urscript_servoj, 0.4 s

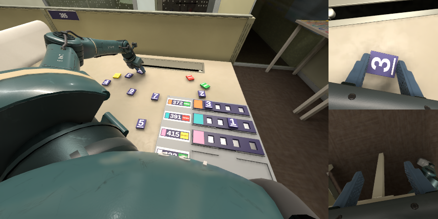R joints 95 45 -96 76 -86 88 -91, 551 -296 111, 0 -1 -100, -85 -53 0, 72. L joints 91 73 -115 54 -66 43 -16, 514 658 27, 47 7 -88, 18 -98 1, 48. Torso joints 286. Base. Head 42 49. Camera 87 52 460, 48 44 -76, 67 -74 0
servoj([1.6558, 0.7821, -1.6838, 1.3328, -1.5072, 1.5321, -1.5828]) # right
rq_move(89) # right
servoj([1.5912, 1.2751, -2.0144, 0.9473, -1.1540, 0.7516, -0.2781]) # left
rq_move(145) # left
set_torso([0.286])
set_base([0.000, 0.000, 0.0000])
set_head([0.7361, 0.8636])

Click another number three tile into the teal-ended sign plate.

servoj([1.6558, 0.7814, -1.6839, 1.3319, -1.5071, 1.5323, -1.5830]) # right
servoj([1.7562, 1.3882, -1.9965, 1.2133, -1.3589, 0.8641, -0.1620]) # left
rq_move(168) # left
set_base([0.000, 0.000, -0.0004])
set_head([0.7338, 0.8628])
